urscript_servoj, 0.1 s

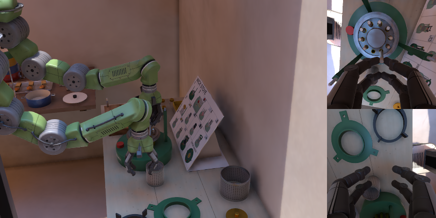R joints 3 7 36 69 121 146 -55, 542 -223 158, 0 0 -100, -99 13 0, 46, tips 18 -31 147, 18 31 147, -18 31 146, -18 -31 146. L joints -17 30 32 45 129 136 -20, 614 35 207, 1 -1 -100, 97 25 0, 5, tips 18 10 146, 18 -10 146, -18 -6 145, -18 6 145. Torso joints 809. Base. Camera 458 -1354 1034, 13 87 -48, 99 -16 -2
servoj([0.0523, 0.1296, 0.6209, 1.2044, 2.1108, 2.5527, -0.9546]) # right
rq_move(161) # right
set_thumb([0.018, -0.031, 0.147]) # right
set_index([0.018, 0.031, 0.147]) # right
set_middle([-0.018, 0.031, 0.146]) # right
set_ring([-0.018, -0.031, 0.146]) # right
servoj([-0.2951, 0.5292, 0.5585, 0.7850, 2.2558, 2.3704, -0.3427]) # left
rq_move(245) # left
set_thumb([0.018, 0.010, 0.146]) # left
set_index([0.018, -0.010, 0.146]) # left
set_middle([-0.018, -0.006, 0.145]) # left
set_ring([-0.018, 0.006, 0.145]) # left
set_torso([0.809])
set_base([0.000, 0.000, 0.0000])

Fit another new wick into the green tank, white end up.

rq_move(162) # right
servoj([-0.2962, 0.5305, 0.5518, 0.7866, 2.2604, 2.3629, -0.3362]) # left
rq_move(255) # left
set_thumb([0.018, 0.001, 0.142]) # left
set_index([0.018, 0.002, 0.140]) # left
set_middle([-0.018, 0.005, 0.140]) # left
set_ring([-0.018, -0.005, 0.140]) # left
set_base([0.000, 0.000, -0.0003])
